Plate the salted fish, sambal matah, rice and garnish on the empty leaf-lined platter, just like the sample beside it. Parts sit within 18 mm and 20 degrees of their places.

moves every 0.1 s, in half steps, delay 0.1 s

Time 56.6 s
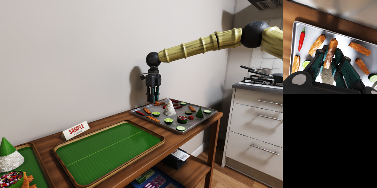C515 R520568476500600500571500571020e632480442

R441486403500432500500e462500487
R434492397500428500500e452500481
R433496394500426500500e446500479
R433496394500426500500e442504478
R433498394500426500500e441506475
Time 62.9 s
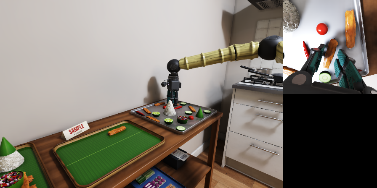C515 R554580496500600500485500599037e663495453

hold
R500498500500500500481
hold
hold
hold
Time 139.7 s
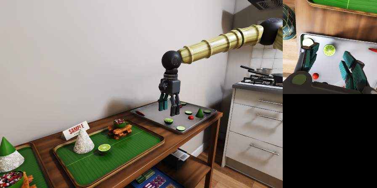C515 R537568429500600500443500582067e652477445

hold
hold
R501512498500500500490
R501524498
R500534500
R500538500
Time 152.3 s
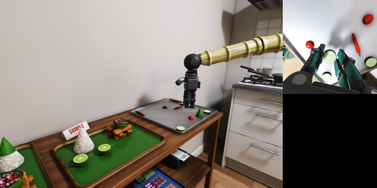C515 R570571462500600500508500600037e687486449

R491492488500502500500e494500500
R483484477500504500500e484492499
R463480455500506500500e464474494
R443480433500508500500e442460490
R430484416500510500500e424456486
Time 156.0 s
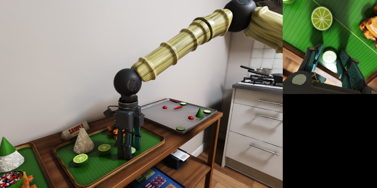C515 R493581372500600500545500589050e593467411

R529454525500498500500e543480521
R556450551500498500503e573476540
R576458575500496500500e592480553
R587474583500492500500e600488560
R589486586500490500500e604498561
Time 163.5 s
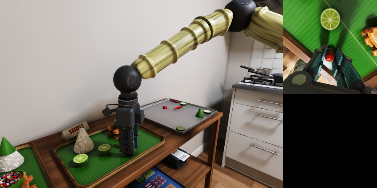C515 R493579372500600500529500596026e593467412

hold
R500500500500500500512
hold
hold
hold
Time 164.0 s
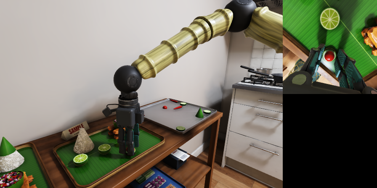C515 R493579372500600500529500596038e594467412

R501498498
R501486498
R501468503
R501444522500502500500
R504432544500504500500e535482514
R508438575500508500500e543490528
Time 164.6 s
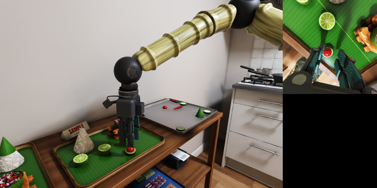C515 R493568377500600500530500595038e599463414

R509456601501514498500e544498532
R509470613500520500500e541504533
R509480615500522500500e538508532
R510488616500524500500e532512530
R510494618500524500500e528514529
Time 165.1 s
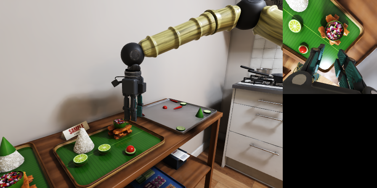C515 R496561403500600500544500590038e608463421

R508498617502524501500e522518527
R508500617503524499500e519520524
R509502615502522501500e516522522
R510504616502522501500e512522521
R510508616500524500500e508526520
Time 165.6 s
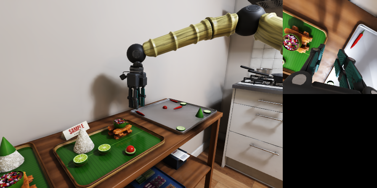C515 R498561435500600500563500578038e614469428

R508514611500524500500e500530517
R506520593502522501500e497528514
R507524572502520501500e495526513
R504522544502514501500
R501520522503508499500
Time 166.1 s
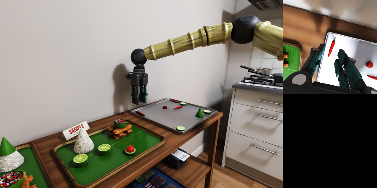C515 R501566460500600499577501563038e615476433

R500512506503504499500
hold
hold
hold
R499512497500498500485
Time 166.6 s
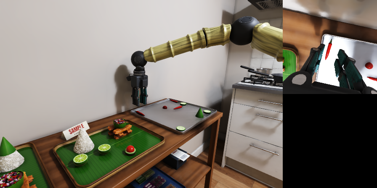C515 R501568462500600500579500561038e614478433

R501526498
R501540498
R501546498
R499542497
R499532497e499518508
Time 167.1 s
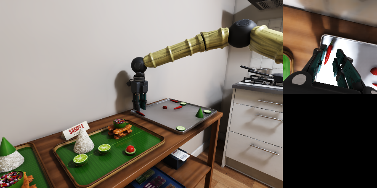C515 R501577462501600500578499562023e612480434

R501520498
R502512501
R500506500
hold
R499498497499500502487
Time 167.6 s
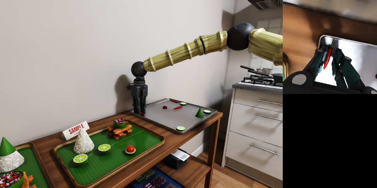C515 R501581462501600500578500562023e612483435

hold
hold
hold
R501498498
R501492498
R500482500
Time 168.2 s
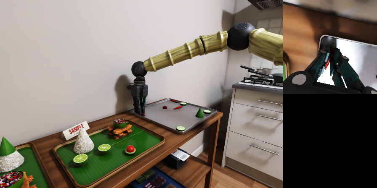C515 R501581462500600500578500562013e612483435

R500466500
R501456498
R501458498
R501470498
R501486498
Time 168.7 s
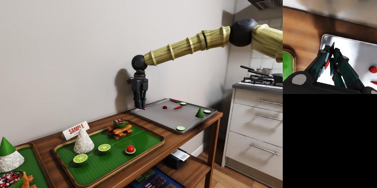C515 R501572462500600500578500562013e614479434

hold
hold
R500490487501490498500
R503482473501476498500e510494501
R508478441500456500500e522486503
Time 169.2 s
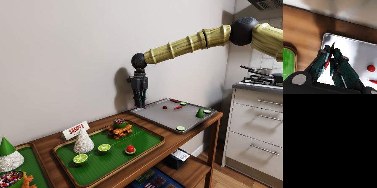C515 R501570460500600500575500566013e614478433

R513480414500440500500e527480503
R514486393500432500500e523478500
R515492383500428500500e520480498
R517496379500426500500e515486499
R516498381501426498500e507490498
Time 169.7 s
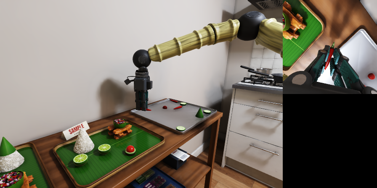C515 R505566435500600500526500597013e620473434

R514500380499426497500e501494496
R515504378498426499500e495496496
R516508381498426499500e491500495
R517512385498428499500e483502494
R513520396499436497500e479508495
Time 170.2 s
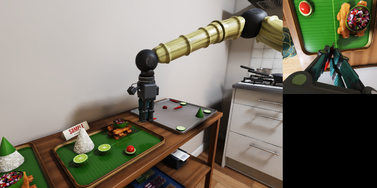C515 R509567403500600501459499591013e620471432

R510526410499448497500e475510493
R509536431498468499500
R506542451498486499500
R503542473
R501538490
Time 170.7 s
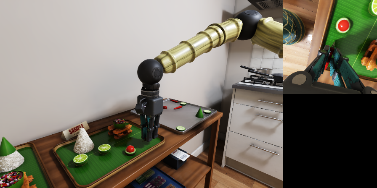C515 R511576384501600500431500573013e614473430

R501528498
R500518500e496512505
R500508500e499508504
Re501504503
hold
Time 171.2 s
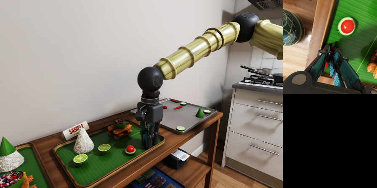C515 R511581383500600500431500573013e611475431

hold
R500500500500500500500
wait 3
R500500500500500500506
hold
hold
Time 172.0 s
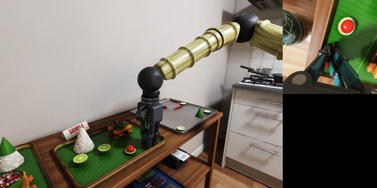C515 R511581383500600499431500573016e612475431

hold
hold
R501488498
R503474499502500501500
R515454512502502501500
R532436530500504500540e554478515
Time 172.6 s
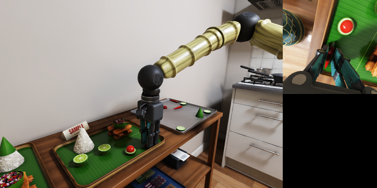C515 R511578383500600500431500573019e613474430

R554438553500512500540e581482528
R573452570500520500540e598488534
R583468578500530500500e606494535
R586478581499536497500e607500533
R586486583499540497500e606504530
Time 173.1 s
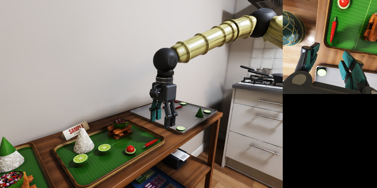C515 R527565398499600500443499582065e635470437

R586490583501542498500e607508527
R587494583501544498500e608516525
R587496583501544498500e607524522
R587498585501542498500e606528518
R587500583501542498500e605534515
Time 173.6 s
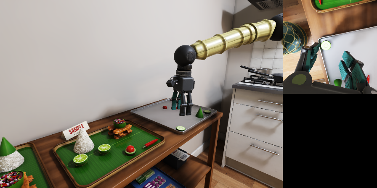C515 R550562420500600500478500597065e664473445

R586502583503544499500e604540513
R586502583503544499500e600546510
R587504583501542498500e599554507
R587506583501542498500e598562504
R585508585501544498500e590568502
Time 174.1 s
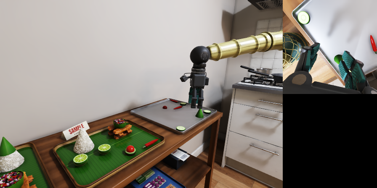C515 R573562442500600500517500599065e693486448

R584510582501544498500e585574500
R572514572501538498500e572576500
R560518559503532499500e552582501
R541520540503524499500e534566501
R524520523501516498500e519538500
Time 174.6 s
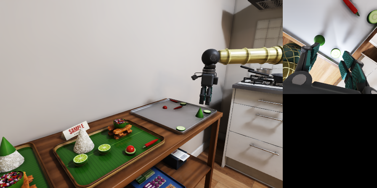C515 R594565462499600500550501586065e714507448

R509512510501508498500
hold
hold
hold
hold
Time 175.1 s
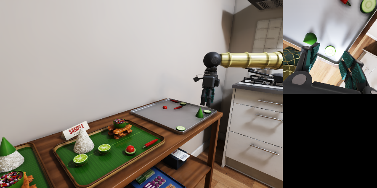C515 R597568465500600500557500582065e716512448

hold
R503512503500506500490
R505524504500510500500
R504536501500508500500
R503542499
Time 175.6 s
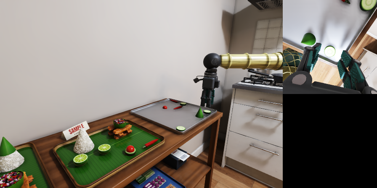C515 R598571466500600500560500580055e717513448

R501540498
R498532499
R498520499
R499512497
hold
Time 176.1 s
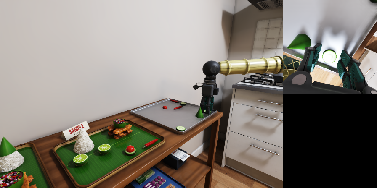C515 R598580466500600500561500579055e716515448

hold
R500498500500500500480
hold
hold
hold
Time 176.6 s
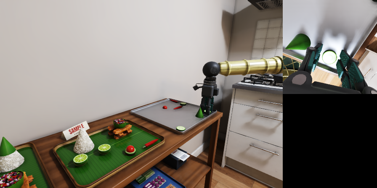C515 R598581466500600500561500579041e717515448

hold
R501492498
R501482498
R499466497
R498454499
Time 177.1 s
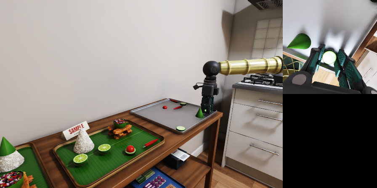C515 R598579466500600500561500579037e717515448

R499458497
R501472498
R500486500
hold
hold
